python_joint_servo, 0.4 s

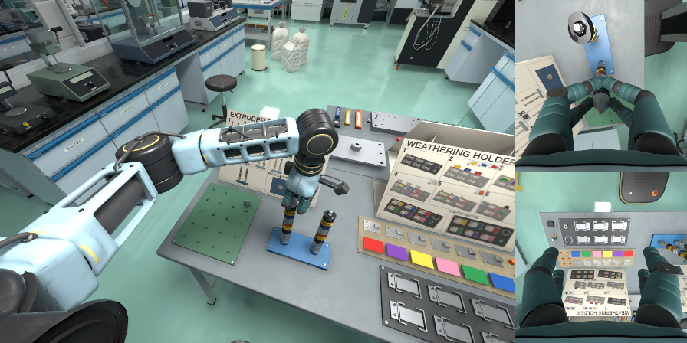R joints 17 112 2 108 -63 101 107, 359 -427 432, 0 0 -100, 0 100 0, 112, tips 19 -66 131, 19 66 131, -19 66 131, -19 -66 131. L joints 76 20 -76 93 77 -100 56, 462 27 241, 1 0 -100, -97 25 -1, 0, tips 19 8 127, 19 -5 126, -19 -17 131, -19 18 131. Torso joints 773. Base. Head 19 46. Camera 129 24 686, 66 23 -72, 32 -95 0
right.servo_j([0.292, 1.959, 0.038, 1.876, -1.103, 1.769, 1.872])
right.gripper.move(0.112)
right.move_thumb(0.019, -0.066, 0.131)
right.move_index(0.019, 0.066, 0.131)
right.move_middle(-0.019, 0.066, 0.131)
right.move_ring(-0.019, -0.066, 0.131)
left.servo_j([1.326, 0.343, -1.320, 1.619, 1.338, -1.741, 0.976])
left.gripper.move(0.000)
left.move_thumb(0.019, 0.008, 0.127)
left.move_index(0.019, -0.005, 0.126)
left.move_middle(-0.019, -0.017, 0.131)
left.move_ring(-0.019, 0.018, 0.131)
torso.move(0.773)
base.move(0.000, 0.000, 0.000)
head.move(0.329, 0.801)

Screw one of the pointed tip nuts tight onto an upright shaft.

right.servo_j([0.288, 1.959, 0.039, 1.875, -1.103, 1.768, 1.872])
left.servo_j([1.362, 0.416, -1.379, 1.701, 1.395, -1.695, -0.046])
left.move_thumb(0.019, 0.002, 0.124)
left.move_index(0.019, 0.005, 0.120)
left.move_middle(-0.019, 0.008, 0.119)
left.move_ring(-0.019, -0.008, 0.119)
